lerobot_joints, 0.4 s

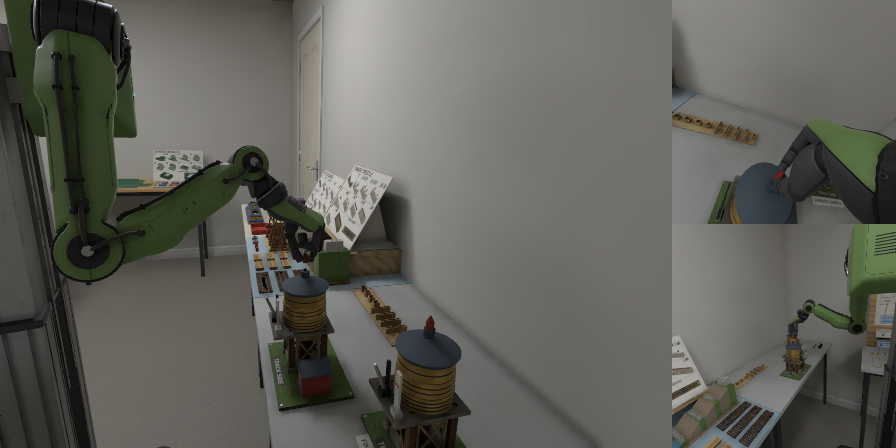R joints -8 17 130 -86 40, 424 -238 257, 9 11 -99, 87 -49 2, 3, tips 14 32 125, 17 56 126, 6 44 68, -10 41 60. Torso joints 911. Base. Camera 147 -915 524, 44 86 -26, 89 -45 3
{"j1.pos": -7.8, "j2.pos": 16.6, "j3.pos": 129.9, "j4.pos": -86.1, "j5.pos": 39.7, "grip.pos": 3, "thumb_x.pos": 14.1, "thumb_y.pos": 32.2, "thumb_z.pos": 124.6, "index_x.pos": 16.5, "index_y.pos": 55.7, "index_z.pos": 125.8, "middle_x.pos": 6.3, "middle_y.pos": 43.6, "middle_z.pos": 67.6, "ring_x.pos": -10.1, "ring_y.pos": 41.3, "ring_z.pos": 60.4, "t1.pos": 911.0, "forward.pos": 0.0, "left.pos": 0.0, "turn_left.pos": 0.0}

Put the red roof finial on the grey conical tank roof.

{"j1.pos": -7.8, "j2.pos": 16.6, "j3.pos": 129.7, "j4.pos": -86.3, "j5.pos": 39.7, "grip.pos": 0, "thumb_x.pos": 15.0, "thumb_y.pos": 37.5, "thumb_z.pos": 123.1, "index_x.pos": 17.3, "index_y.pos": 50.2, "index_z.pos": 124.0, "middle_x.pos": 6.3, "middle_y.pos": 43.5, "middle_z.pos": 67.7, "ring_x.pos": -10.1, "ring_y.pos": 40.8, "ring_z.pos": 59.8, "t1.pos": 911.0, "forward.pos": 0.0, "left.pos": 0.0, "turn_left.pos": 0.0}
